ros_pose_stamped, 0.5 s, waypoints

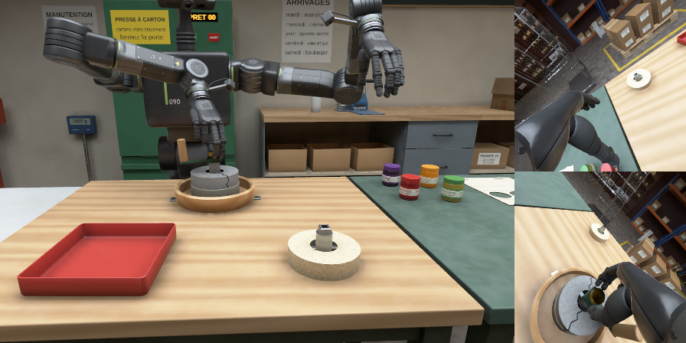R 343 88 138, -1 1 -100, 94 33 0, 39, tips 15 20 124, 24 74 125, 6 74 125, -10 40 66, -21 39 60. L 452 463 298, 0 0 -100, -100 0 0, 96, tips 15 12 123, 21 -106 124, 4 -106 125, -13 -107 122, -28 -104 102. Camera 1224 105 326, -96 11 -27, 11 99 0
right_pose: {position: {x: 0.3431, y: 0.0878, z: 0.1381}, orientation: {x: -0.577, y: -0.817, z: -0.001, w: 0.006}}
right_gripper: {position: 0.0394}
right_thumb: {thumb_x: 0.0151, thumb_y: 0.0196, thumb_z: 0.1240}
right_index: {index_x: 0.0238, index_y: 0.0740, index_z: 0.1254}
right_middle: {middle_x: 0.0061, middle_y: 0.0740, middle_z: 0.1249}
right_ring: {ring_x: -0.0099, ring_y: 0.0399, ring_z: 0.0658}
right_little: {little_x: -0.0211, little_y: 0.0389, little_z: 0.0596}
left_pose: {position: {x: 0.4519, y: 0.4631, z: 0.2975}, orientation: {x: 0.707, y: -0.707, z: 0.000, w: 0.000}}
left_gripper: {position: 0.0960}
left_thumb: {thumb_x: 0.0151, thumb_y: 0.0120, thumb_z: 0.1231}
left_index: {index_x: 0.0211, index_y: -0.1057, index_z: 0.1242}
left_middle: {middle_x: 0.0040, middle_y: -0.1062, middle_z: 0.1253}
left_ring: {ring_x: -0.0125, ring_y: -0.1069, ring_z: 0.1215}
left_little: {little_x: -0.0281, little_y: -0.1044, little_z: 0.1022}

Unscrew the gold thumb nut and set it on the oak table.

right_pose: {position: {x: 0.3428, y: 0.0877, z: 0.1386}, orientation: {x: -0.911, y: -0.412, z: 0.001, w: 0.001}}
right_gripper: {position: 0.0395}
right_thumb: {thumb_x: 0.0150, thumb_y: 0.0197, thumb_z: 0.1239}
right_index: {index_x: 0.0246, index_y: 0.0746, index_z: 0.1253}
right_middle: {middle_x: 0.0054, middle_y: 0.0739, middle_z: 0.1251}
right_little: {little_x: -0.0208, little_y: 0.0388, little_z: 0.0596}
left_pose: {position: {x: 0.4519, y: 0.4631, z: 0.2980}, orientation: {x: 0.707, y: -0.707, z: 0.000, w: 0.000}}
